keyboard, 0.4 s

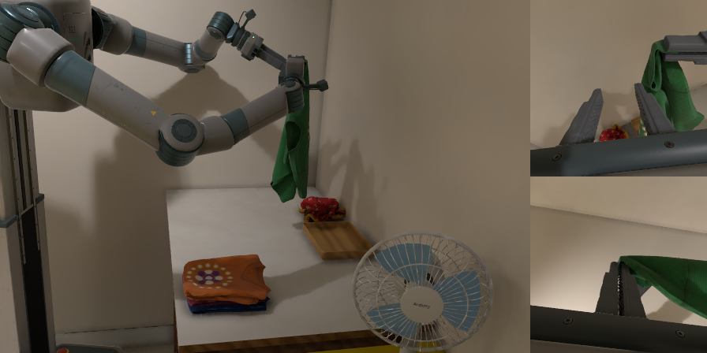R 115 152 1592, 14 -28 95, 4 96 27, 3. L 90 185 1682, 88 47 0, -8 15 -99, 50. Base. Camera 1539, 2 32 95, 100 -5 0

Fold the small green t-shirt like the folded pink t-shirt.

R> d3 r21 s15 k4 q1 x3 L> d1 f13 w2 k2 q1 z3
